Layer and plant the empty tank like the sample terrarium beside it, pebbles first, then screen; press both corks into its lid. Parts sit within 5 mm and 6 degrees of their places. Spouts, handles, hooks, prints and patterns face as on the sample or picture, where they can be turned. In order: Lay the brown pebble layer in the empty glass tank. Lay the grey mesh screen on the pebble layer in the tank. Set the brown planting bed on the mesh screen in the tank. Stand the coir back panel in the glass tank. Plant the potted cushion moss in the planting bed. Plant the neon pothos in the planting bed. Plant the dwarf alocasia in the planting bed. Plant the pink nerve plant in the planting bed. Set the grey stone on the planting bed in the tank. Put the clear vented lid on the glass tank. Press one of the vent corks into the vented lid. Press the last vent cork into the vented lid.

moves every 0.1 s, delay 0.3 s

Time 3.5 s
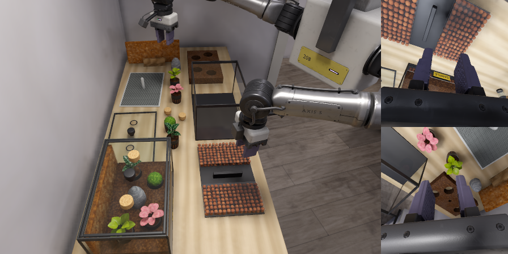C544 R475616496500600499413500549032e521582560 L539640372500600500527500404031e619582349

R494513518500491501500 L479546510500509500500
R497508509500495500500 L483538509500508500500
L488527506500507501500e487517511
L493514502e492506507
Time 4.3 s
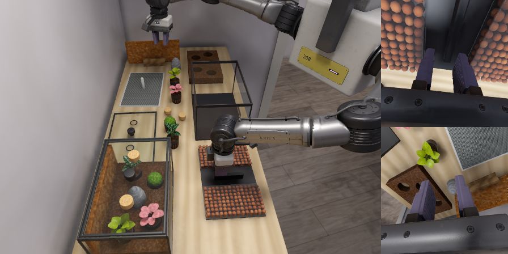C544 R469625512500600500404500526032e525589571 L525672378500600500507500400030e601603360

L503494498
L506490494
L513494486
L520501481
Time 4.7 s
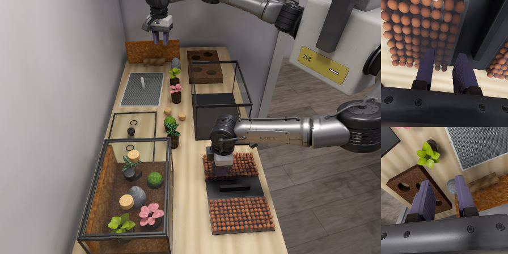C544 R469625512500600500404500526032e525589571 L526671378500600500507500400030e602602359

L521506481
R500500500 L517507485
L509505492
hold
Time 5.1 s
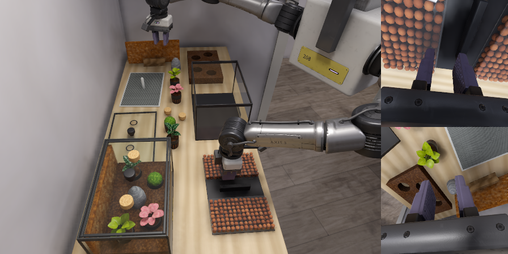C544 R469625512500600500404500526032e525589571 L533671371500600500507500400030e609601353

hold
hold
L495500497
L489500493e491499507
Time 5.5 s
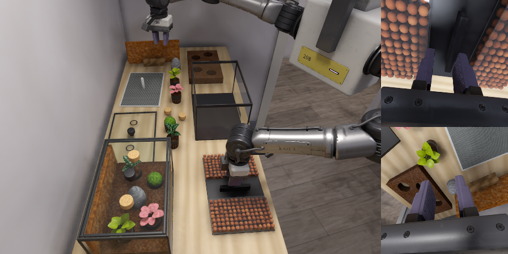C544 R469625512500600500404500526032e525589571 L535672369500600500507500400030e611602351

L487500492
L488499492499500500500
L493499495
hold
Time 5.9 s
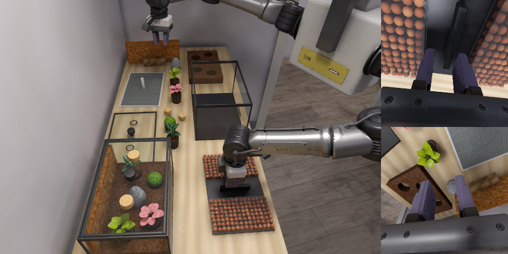C544 R469625512500600500404500526032e525589571 L532672367500600500507500400030e609602352

hold
L500512499
L500522499500500500490
L500523500
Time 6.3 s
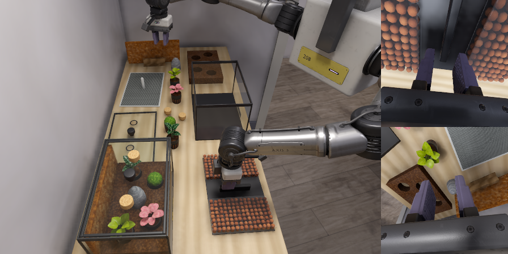C544 R469625512500600500404500526032e525589571 L530672366500600500507500400030e607602354

L500517500
L500510499
hold
L500500500
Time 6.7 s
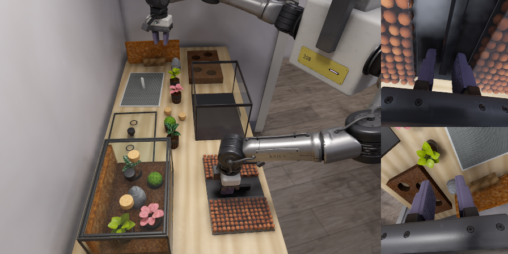C544 R469625512500600500404500526032e525589571 L530680366500600500506500400022e606607355

L500500501500500500480
hold
hold
hold
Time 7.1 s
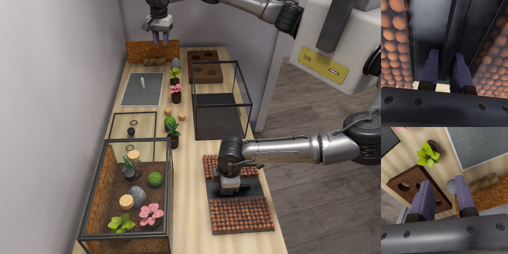C544 R469625512500600500404500526032e525589571 L530682365500600500506500400016e606608355

L500498500
L500486500
L500471500
L499455499e503473497
Re501497500 L499445500e504468497
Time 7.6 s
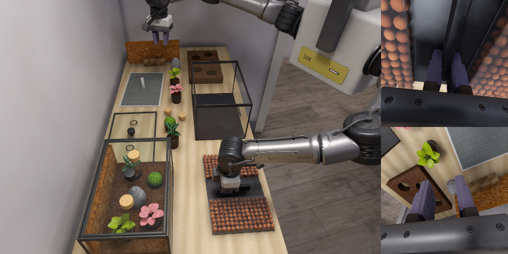C544 R469625512500600500404500526032e525589571 L530681366500600500506500400012e606607355

L499441503e504468499
L499443508e503471501
L498447516e500472505
L498450523e498472508
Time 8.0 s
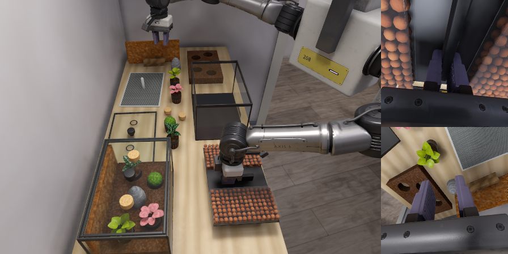C544 R469625512500600500404500526032e525589571 L530664366500600500507500400012e608599353

L497454532e494474512
L496461540e491477515
L495469546e488481518
L495476550501501500500e484484521
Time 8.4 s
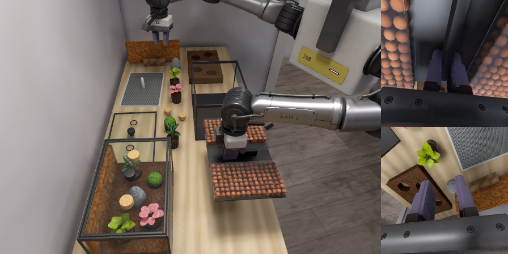C544 R469625512500600500404500526032e525588571 L529641372500600500507500400012e609586355

L495484552e483488523
L495488554e482490525
L495494555e480494527
L495498556e479496529
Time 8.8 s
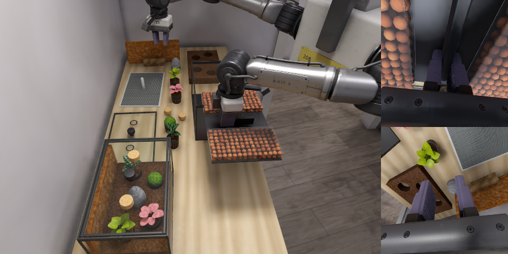C544 R469625512500600500404500526032e525588571 L527627392500600500506500400012e604577363

L495501555e479498531
L495503555500501500500e480500532
L495507554e479502535
L495509555e480504537
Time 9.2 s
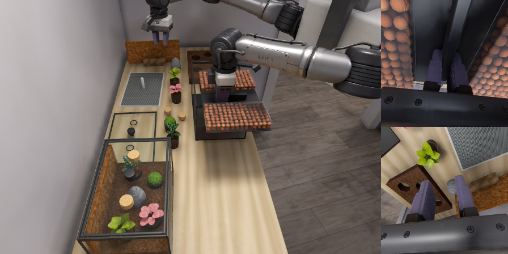C544 R469625512500600500404500526032e525588570 L525625416500600500506500400012e595574374

L495511554e481507538
L496512551e483507538
L496511542e487507533
L497508531500501499500e492506525
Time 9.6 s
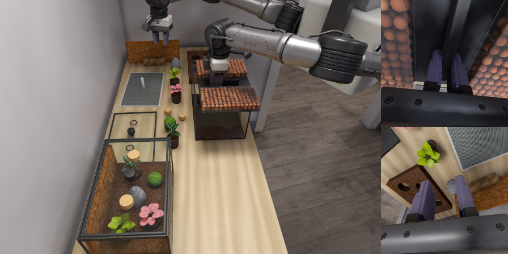C544 R469625512500600500404500526032e525588570 L523628441500600500506500400012e586575389

L499504515
L500500504
hold
hold
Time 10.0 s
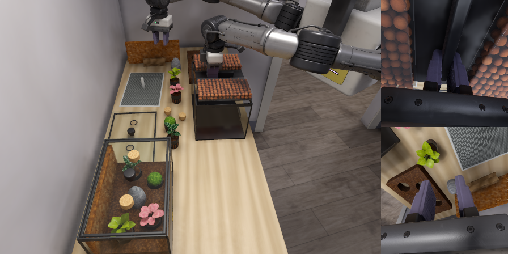C544 R469625512500600500404500526032e525588571 L521633460500600500505500400012e580578404

L499505498500500500500
L498511498
L499517498
L500521499
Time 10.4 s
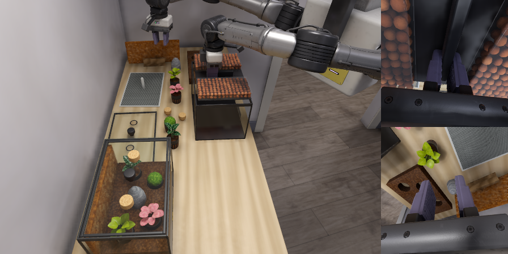C544 R469625512500600500404500526032e525588571 L521633461500600500505500400012e580579405

L500530500
L500537500e495519502
L500540500e496520502
L500540500e496523502
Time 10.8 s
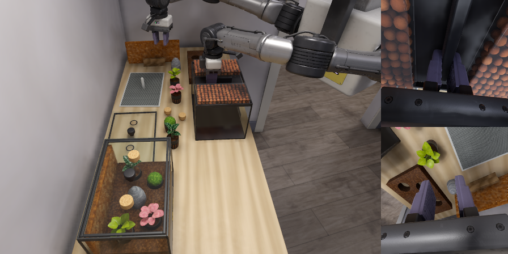C544 R469625512500600500404500526032e525588571 L521643460500600500505500400012e579585404

L500541500e496525503
L500540500e497523504
Re500500500 L500537500e498521505
L500532500e499518504
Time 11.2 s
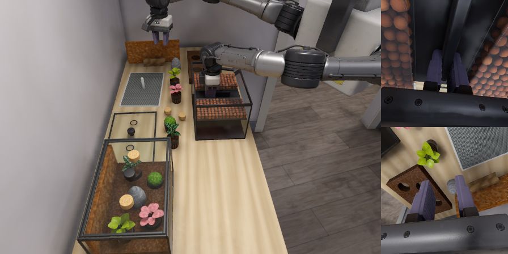C544 R469625512500600500404500526032e525588571 L521659460500600500505500400012e577593405

L500522500
L500513500
L500506500
L501503501500500500514
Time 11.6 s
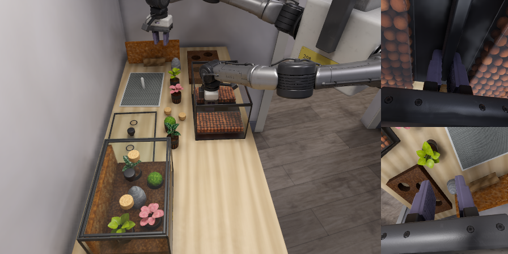C544 R469625512500600500404500526032e525588571 L521676460500600500505500400012e576602406

hold
hold
hold
hold
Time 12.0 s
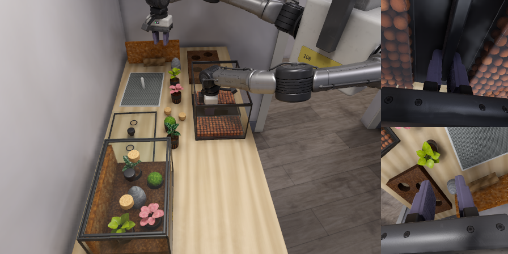C544 R469625512500600500404500526032e525588571 L521680460500600500505500400012e576605407

hold
L499500499
hold
hold
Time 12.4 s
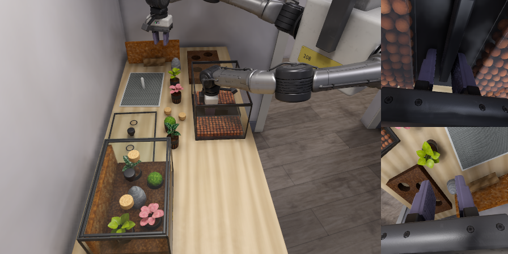C544 R469625512500600500404500526032e525588571 L521680460500600500505500400026e576605407

hold
L500486500
L500470500
L499457499
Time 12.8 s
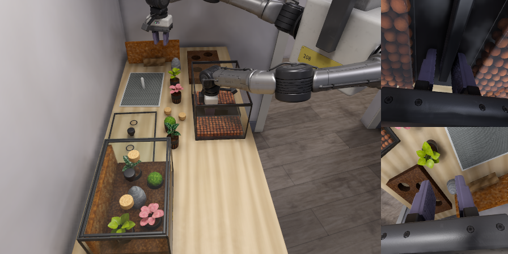C544 R469625512500600500404500526032e525588571 L521680460500600500505500400026e576605407

L500451500500500500522e503468496
L500448499500501500500
R499501500 L501450498500503500500
R493510499 L501457492500508499500
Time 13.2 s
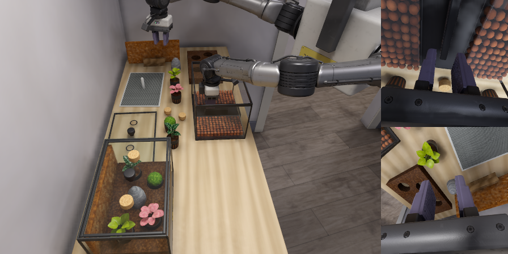C544 R469625512500600500404500526032e525588571 L521666460500600500505500400026e576599405

R486520499 L502465486500513499500
R479531499 L503472480500516500500e508483484
R473539498 L503477477500517500500
R470543498 L503480473500518500500
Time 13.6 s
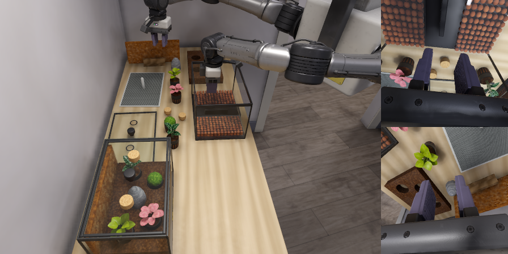C544 R467628512500600500404500526032e525588570 L521646458500600500496500400039e579586402

R470544499 L504482470500518500500
R470544499500500501500 L504484467500518500500
R471542499 L505487465500518499500
R476534499e491514472 L505488464500518499500e514495475
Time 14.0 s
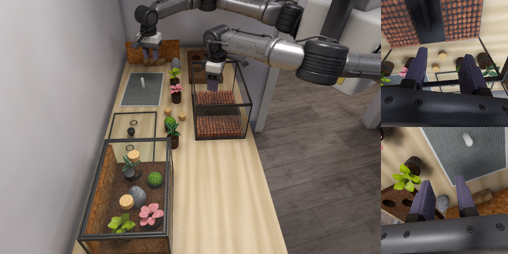C544 R455645511501600500404501526032e520594562 L523635447499600500470500405048e583581394

R483525499 L505490463500518500500
R490513500 L505491464500518500500
L505493464500518500500
R500500500 L505494465500517500500
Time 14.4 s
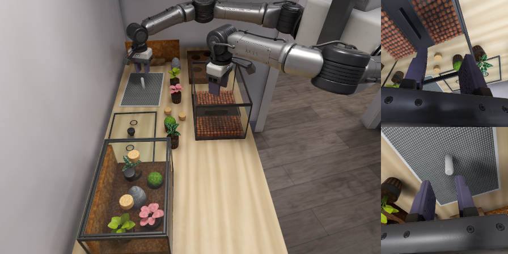C544 R444661510500600500404501526032e515602550 L525629431500600500445500417048e588579383

L504495466499517500500
L504496468499518500500e513499484
L504497471500518500500
L504497475500518500500
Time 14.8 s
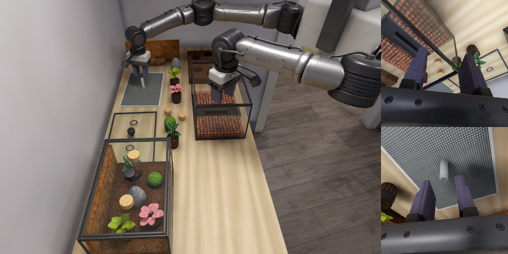C544 R442664510500600500404500526032e514603547 L527626416500600500424500435048e595579372

L503498478500517500500
L502499483500514500500
L501500488500510499500
L501500494
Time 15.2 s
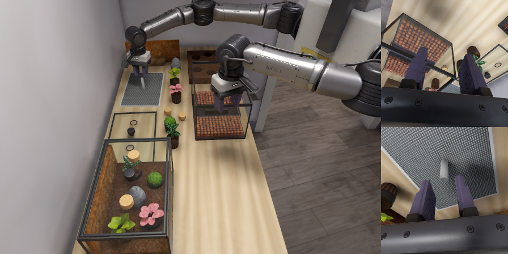C544 R442664510500600500404500526032e514603547 L529625402500600500408500461048e601580364

L500500499500501500500
hold
L500500500
R500501500
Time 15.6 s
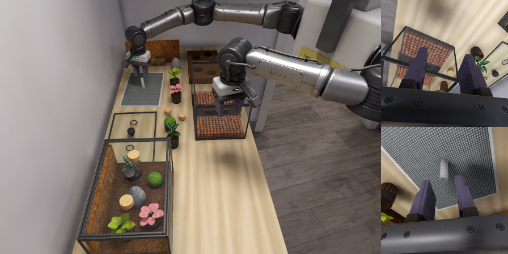C544 R442664510500600500404500526032e514603547 L529625399500600500405500469048e602581362

R500509500
R500517499500500500490
R500523499
R500525499
R500521500
R500514501
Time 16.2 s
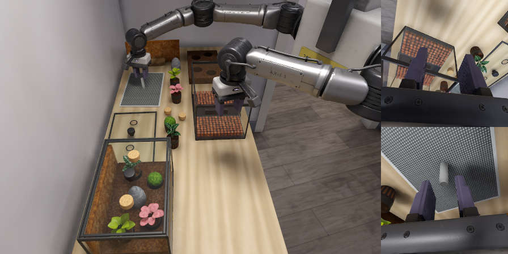C544 R442667510500600500404500526032e514605546 L529625399500600500405500469048e602581362

R499506500
R500502500
hold
R500500500500500500478
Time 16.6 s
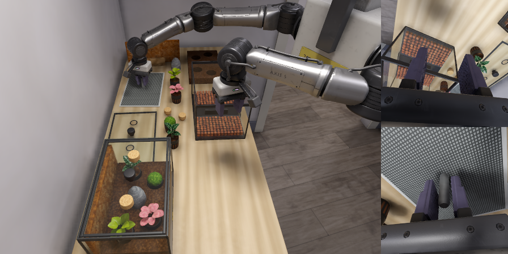C544 R442676510500600500404500526022e514610544 L529625399500600500405500469048e602581362

hold
hold
hold
hold
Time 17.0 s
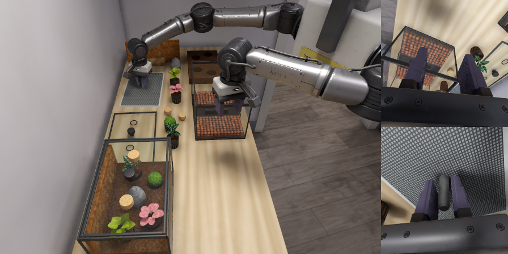C544 R442677510500600500404500526022e514610544 L529625399500600500405500469048e602581362

hold
R500498500
R500486500
R500472500
R499458501e500477508
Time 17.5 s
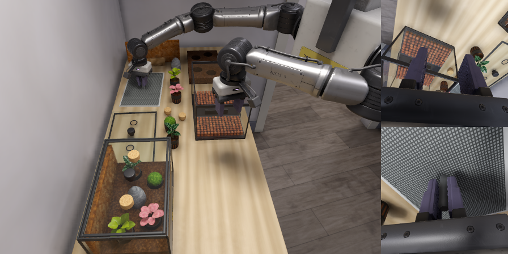C544 R442677510500600500404500526013e514610544 L529625399500600500405500469048e602581362

R500449501e503472508
R505445497
R511447493
R519451489
